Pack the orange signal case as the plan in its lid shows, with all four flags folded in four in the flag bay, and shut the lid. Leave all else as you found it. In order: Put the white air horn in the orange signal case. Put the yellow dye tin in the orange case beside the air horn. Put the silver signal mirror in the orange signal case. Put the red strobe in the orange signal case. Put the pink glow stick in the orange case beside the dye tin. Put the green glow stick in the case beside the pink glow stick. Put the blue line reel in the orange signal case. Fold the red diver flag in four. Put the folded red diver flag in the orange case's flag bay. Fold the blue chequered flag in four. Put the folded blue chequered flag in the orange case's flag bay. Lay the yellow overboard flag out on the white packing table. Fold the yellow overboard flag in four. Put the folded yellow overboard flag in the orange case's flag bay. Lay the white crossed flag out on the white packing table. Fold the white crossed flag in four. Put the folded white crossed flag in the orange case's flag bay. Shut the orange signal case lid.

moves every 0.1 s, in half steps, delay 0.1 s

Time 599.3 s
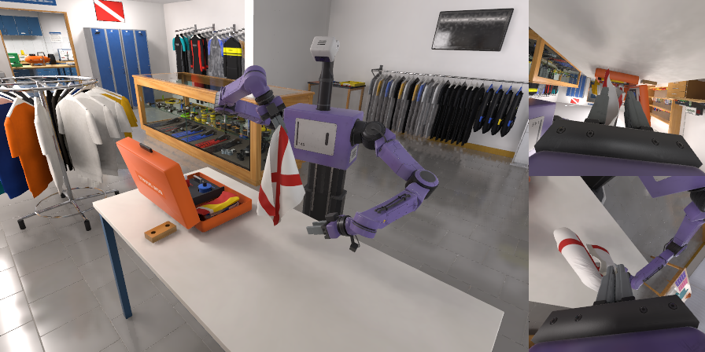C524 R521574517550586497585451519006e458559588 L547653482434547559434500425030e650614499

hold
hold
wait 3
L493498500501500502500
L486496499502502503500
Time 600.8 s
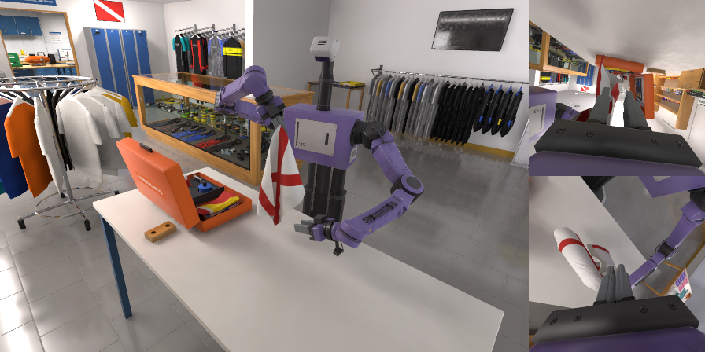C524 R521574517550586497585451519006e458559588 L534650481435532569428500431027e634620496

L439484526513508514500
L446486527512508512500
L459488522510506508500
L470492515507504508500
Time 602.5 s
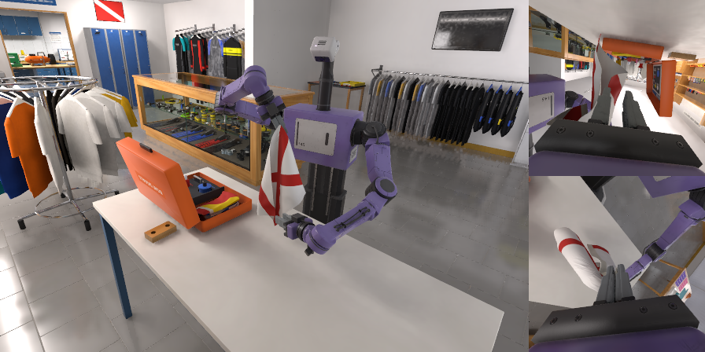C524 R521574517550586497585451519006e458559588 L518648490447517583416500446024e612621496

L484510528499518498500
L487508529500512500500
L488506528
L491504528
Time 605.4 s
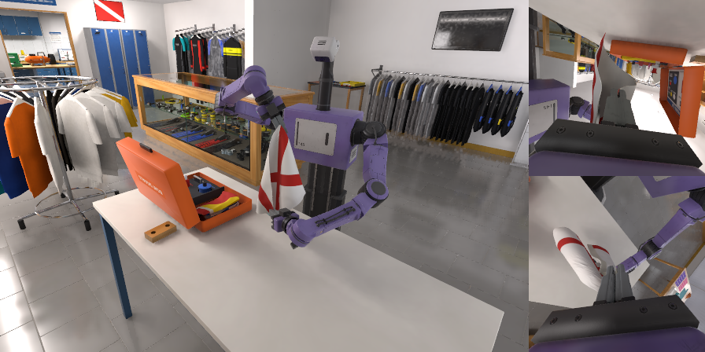C524 R521574517550586497585451519006e458560587 L511652506456517588411500455002e606625500

hold
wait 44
R499500503498498501500 L505498497499500498500
R496502505 L509496492496498498500
R493506509497494502500 L519490484493496495500
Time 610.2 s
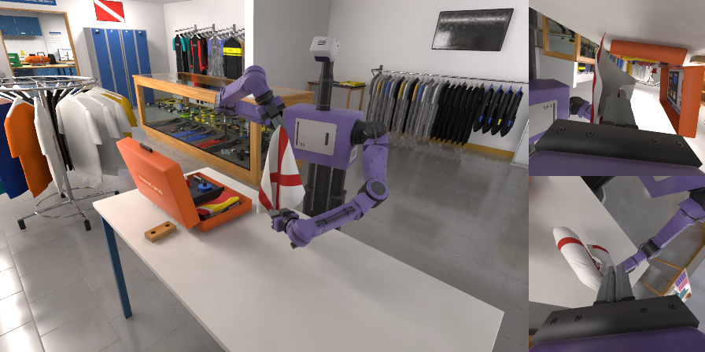C524 R521574517550586497585451519006e458560587 L511652506456517588411500455002e606625500

R489508513497492502500 L526484478489494493500
R487512517495488503500 L534478471486494492500
R484514521495486503500 L540476465482494490500
R484516524493484504500 L544474460481492491500e553476483
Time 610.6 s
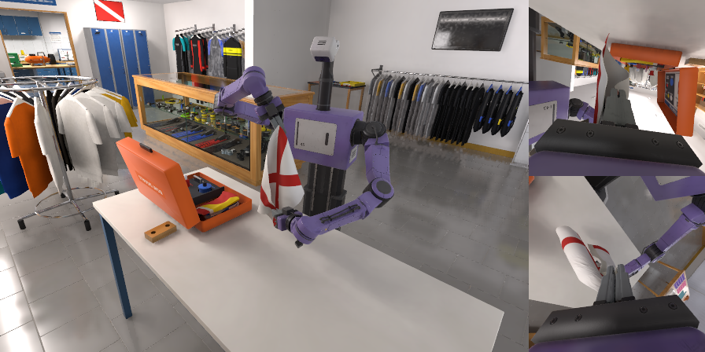C524 R520575519549587497585452523006e457561589 L514650503455523586412501453002e611623498

R484516524493484504500 L546472459480492489500
R484516524493484504500 L547470458481492488500
R482516525495484503500 L549470462480492486500
R483518526495484503500 L551468468479492484500
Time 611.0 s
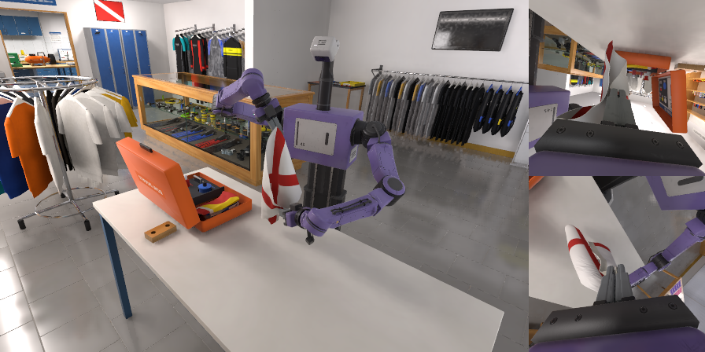C524 R517577522548588498584455532006e454563591 L521646497453535581414500449002e619619495

R484522528495484503500 L554466478480490482500
R486526531495482503500e483524519 L560462488479490480500
R486528536495482503500e481528523 L565460497479488475500
R487530538497482502500 L569456503479488473500
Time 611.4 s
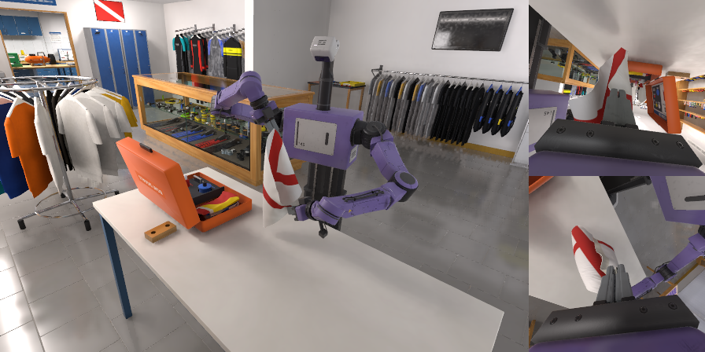C524 R515581527547589500581457540006e452565595 L529641493452548574417502445002e629613492

R487530538497482502500 L571456507478488471500e571452502
R490532538497482502500 L572454509480490470500
R488532539498480504500 L572454509480490470500
R488532539498480504500 L572454509480490470500
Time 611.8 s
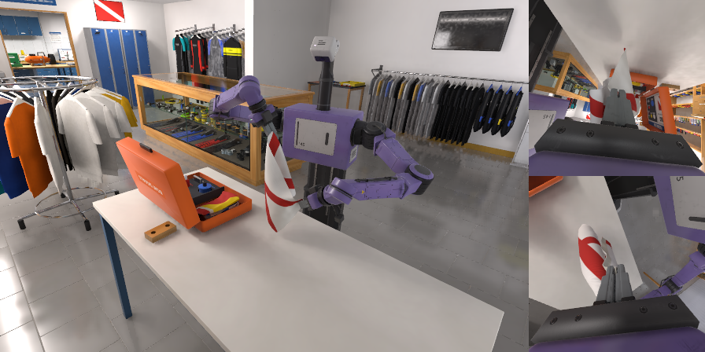C524 R513585532545589502577459549006e449569598 L540634493456562564421507439002e641605492

R487532538498480504500 L572454509478488471500
R487532538497482502500 L573454510478488471500
R489534537495482503500 L573456510480490470500
R490534538496482505500 L571460514482490469500
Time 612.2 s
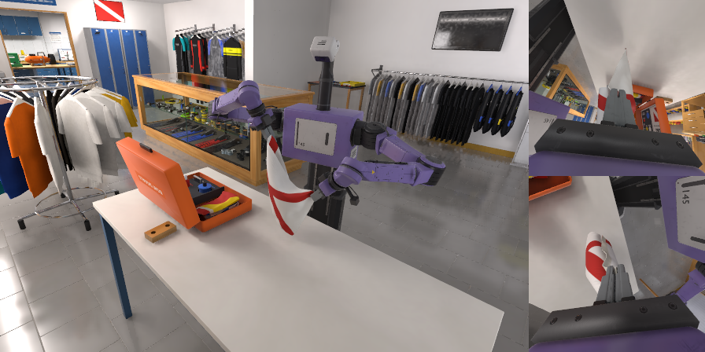C524 R511590538544590505572462557006e447572602 L551627494462576553427511433002e650597494

R493536539498482504500 L569466520483492466500
R493540536498484504500e491526524 L568474525483494466500e524470514
R497542534498484504500 L567480531484496465500
R497546534498486504500 L565486536486496464500
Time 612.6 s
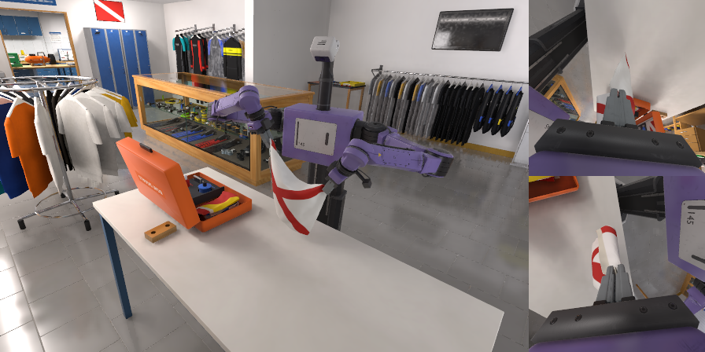C524 R510596544541591507568464564006e445575607 L562621496473586543432515428002e656590496

R500546535498486504500 L564488539488498463500
R500546535499486503500 L563490540488498463500
R500546535499486503500 L563490540488498463500
R499546533500486504500 L563488540489498465500
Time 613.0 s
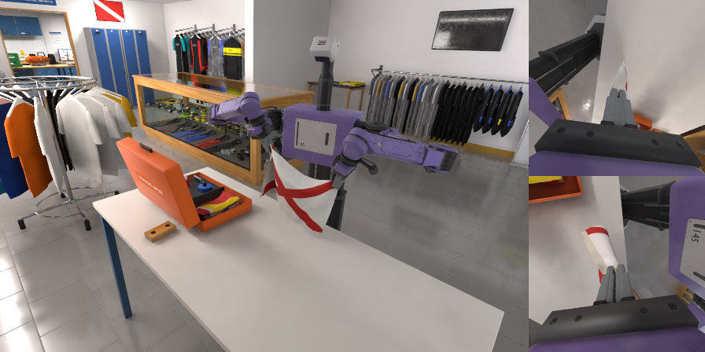C524 R510603549539592509563466570006e444579611 L572619502489593536438522425002e659586497

R499546533499486505500 L563488540489498465500
R499544531498486504500e496522521 L559488537490498467500
R500538528498488504500e497524518 L554490533491498468500
R499530522499490503500 L542492524493498476500
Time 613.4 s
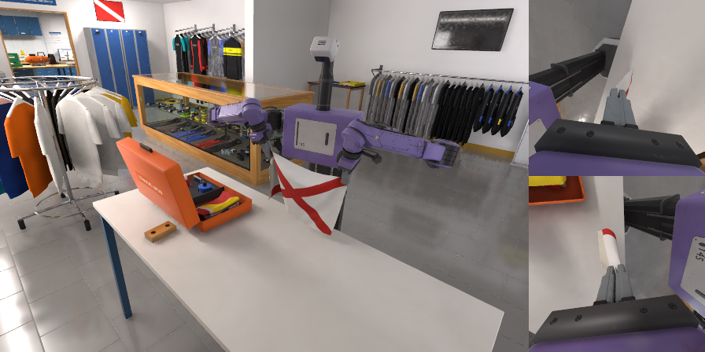C524 R510610554536593512558468575006e443582614 L582617508506595529443527422002e660582499

R497520515 L529494518496498481500
R499512510 L518496510
R500504504500498500500 L507498505499500494500
R501502502
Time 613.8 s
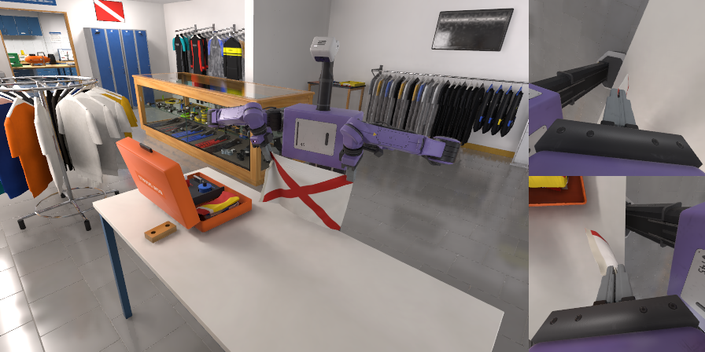C524 R509614557534593513556469577006e443584616 L587616511516595526447531421002e661580499

hold
hold
hold
hold
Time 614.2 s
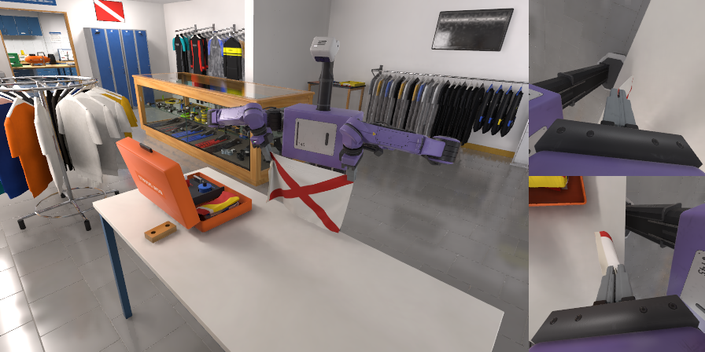C524 R509615557534593513555469577006e443585616 L588616511517595525448531421002e661580499

hold
hold
L501500502
hold
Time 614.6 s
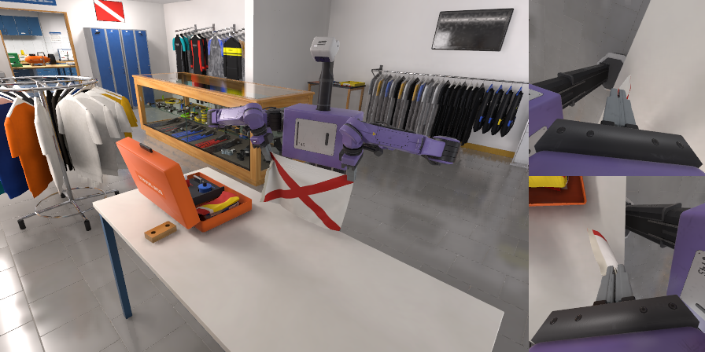C524 R510615557535593513555469577006e443585616 L588616511517595525448531421002e661580499

hold
hold
hold
hold
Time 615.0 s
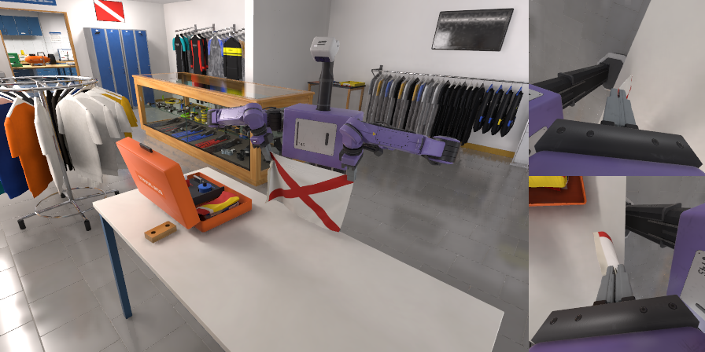C524 R509615557535593513555469577006e443585616 L588616511517595525448531421002e661580499

hold
hold
hold
hold
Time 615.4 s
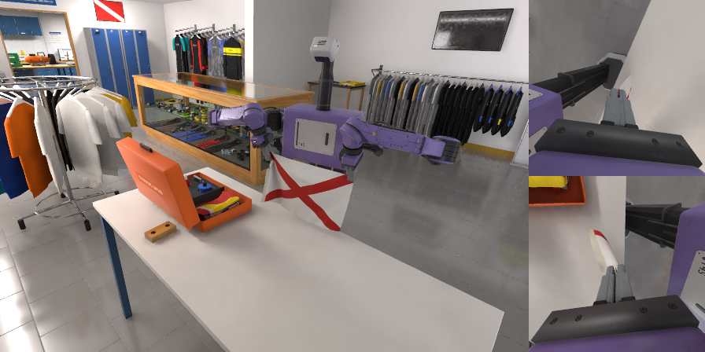C524 R509615557535593513555469577006e443585616 L588616511517595525448531421002e661580499

hold
hold
hold
hold
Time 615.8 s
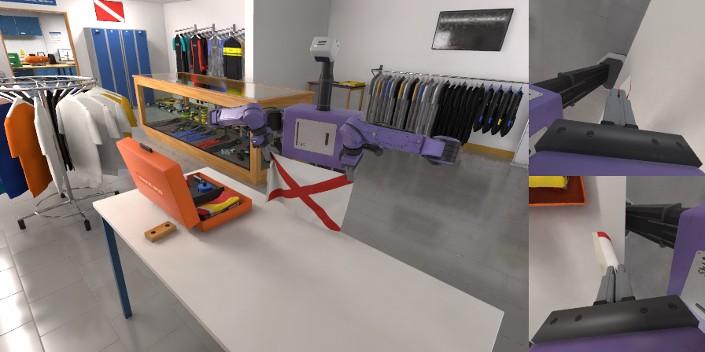C524 R509615557535593513555469577006e443585616 L588616511517595525448531421002e661580499

hold
hold
hold
hold
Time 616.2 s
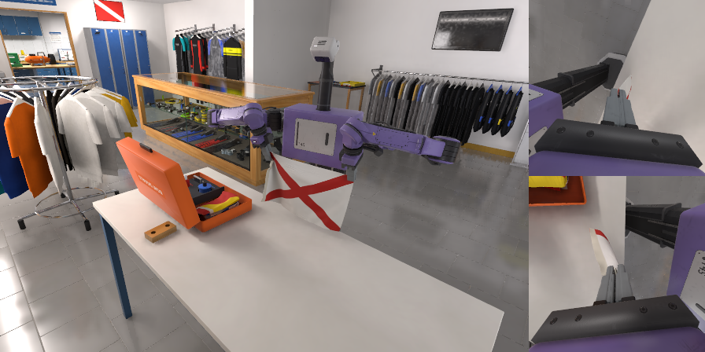C524 R509615557535593513555469577006e443585616 L588616511517595525448531421002e661580499

hold
hold
hold
hold
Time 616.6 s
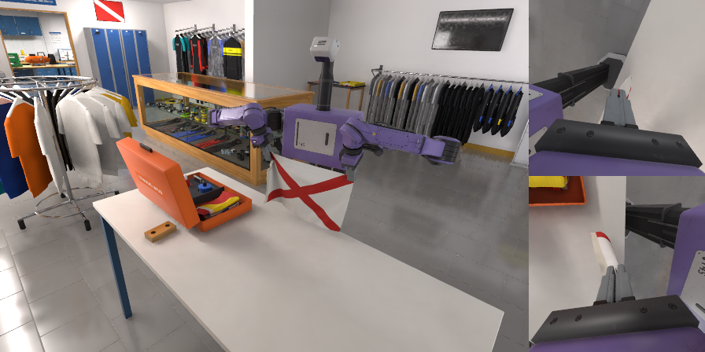C524 R509615557535593513555469577006e443585616 L588616511517595525448531421002e661580499

hold
hold
hold
hold
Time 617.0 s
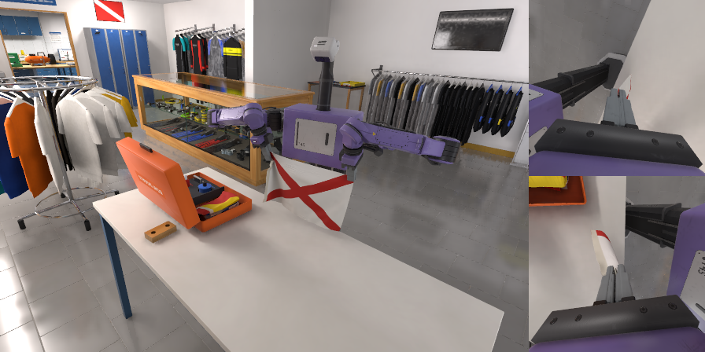C524 R509615557535593513555469577006e443585616 L588616511517595525448531421002e661580499

hold
hold
hold
hold
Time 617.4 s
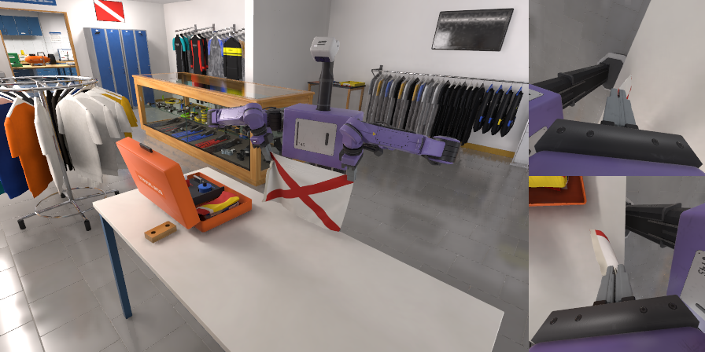C524 R509615557535593513555469577006e443585616 L588616511517595525448531421002e661580499

hold
hold
hold
hold
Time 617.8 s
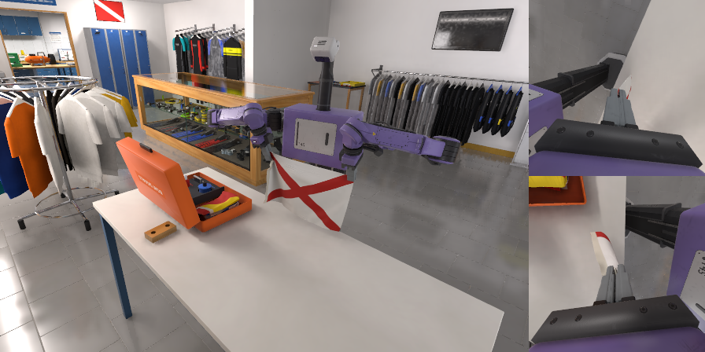C524 R509615557535593513555469577006e443585616 L588616511517595525448531421002e661580499

R500500500500498504500
R498500501502498508500
R499502503506496515500 L502500499
R499504503509494520500 L504500500
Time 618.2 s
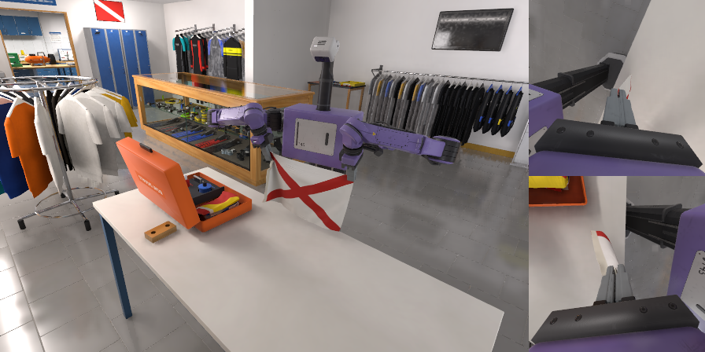C524 R509615558533593513555469578006e443584616 L588616511517595525448531421002e661580499

R499504503513490527500
R498504504515488533500 L505500501
R499504505517486537500 L504500500
R499504505516486539500 L505500501
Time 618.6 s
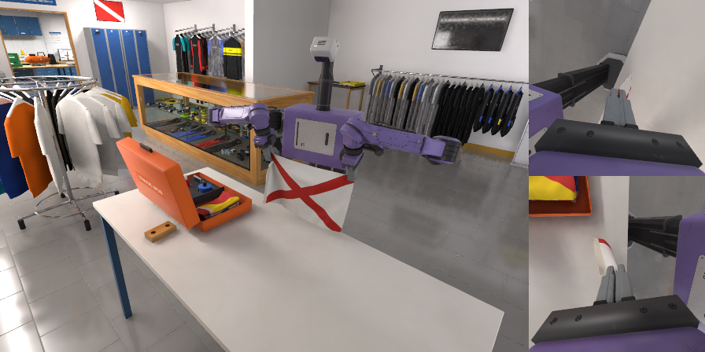C524 R509615558521596520556471578006e444580609 L588616511517595525448531421002e661580499

R499504505518486538500e529450434 L505500501
R498504504518488538500 L505500501
R498502504518488538500 L504500500
R498502504518488538500 L504500500
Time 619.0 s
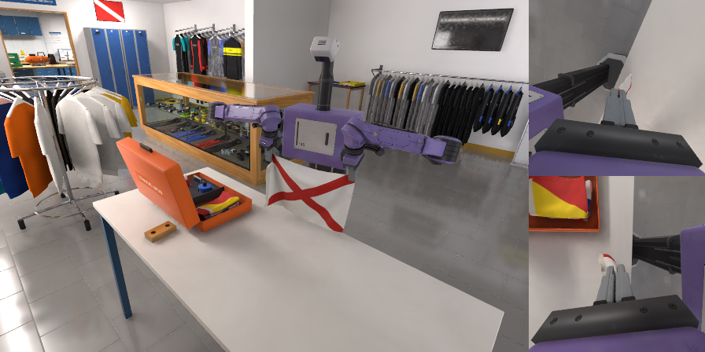C524 R509616559500595531555475579006e448572599 L589616511517595525447531421002e662580500

R498500504517488537500 L504500500
R498500504514488531500
R498500504510490524500 L503498501
R498500501507494517500 L503498501
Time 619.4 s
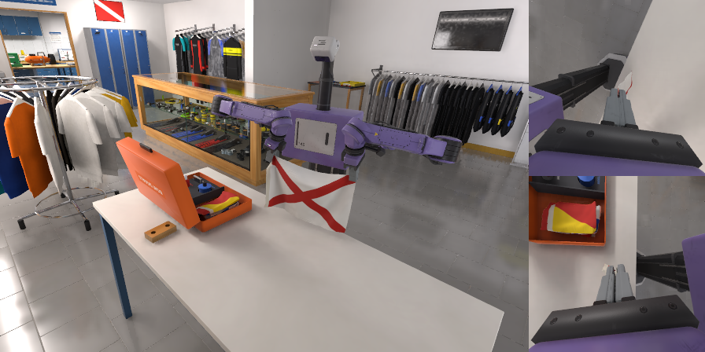C524 R509616559479590539555478581006e455563591 L590616511517595526447531421002e663580500

hold
R498500501503498505500
hold
hold
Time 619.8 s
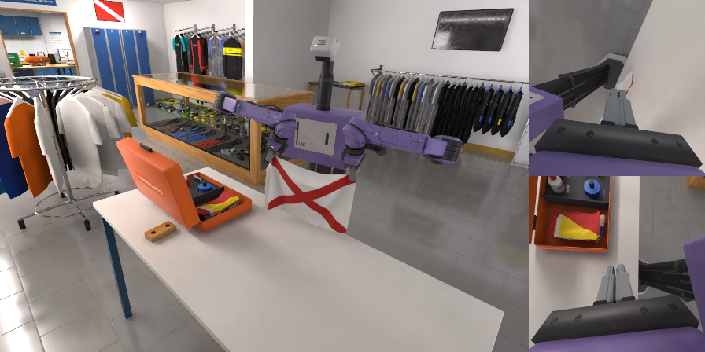C524 R508616559472587541554479581006e458559588 L590616511517595525448531421002e663580501

hold
hold
hold
hold
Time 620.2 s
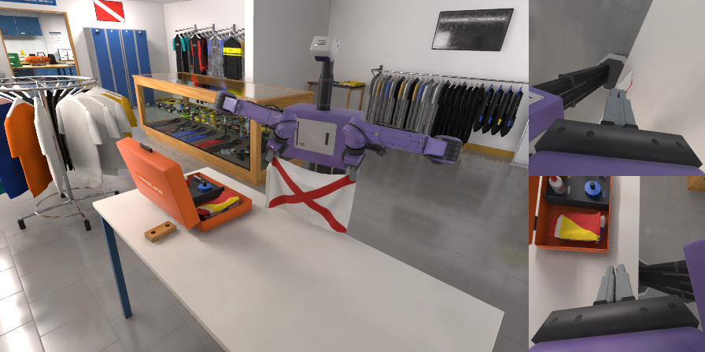C524 R508616560471586541554479582006e458559587 L590616511517595525448531421002e663580501

hold
hold
hold
hold
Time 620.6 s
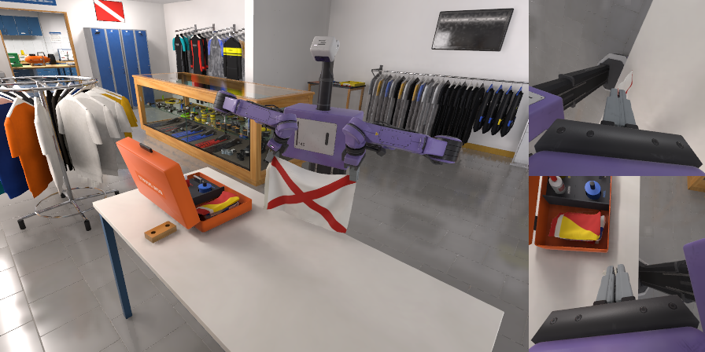C524 R508616560471586541554479582006e458559588 L590616511517595525448531421002e663580501

hold
hold
hold
hold
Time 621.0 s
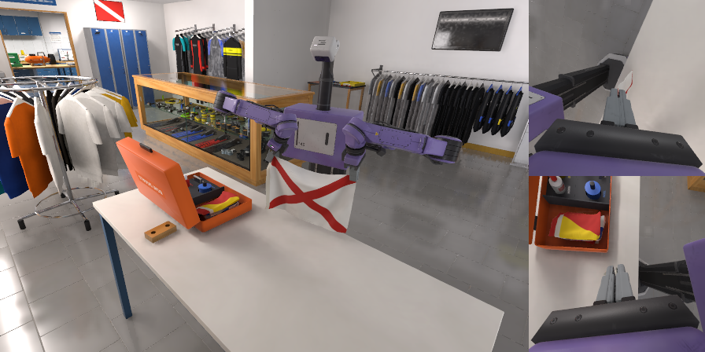C524 R508616560471586541554479582006e458559588 L590616511517595525448531421002e663580501

hold
hold
hold
hold
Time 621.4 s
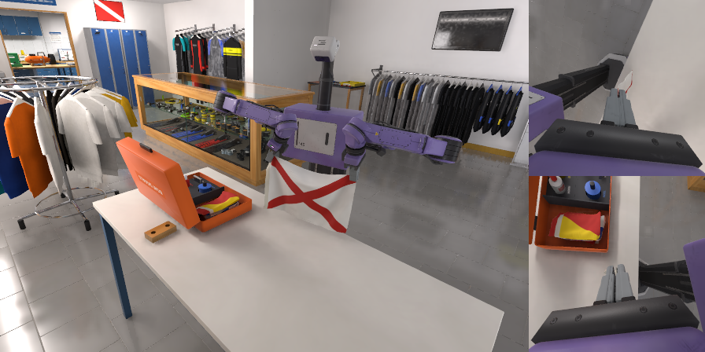C524 R508616560471586541554479582006e458559588 L590616511517595525448531421002e663580501

hold
hold
hold
hold
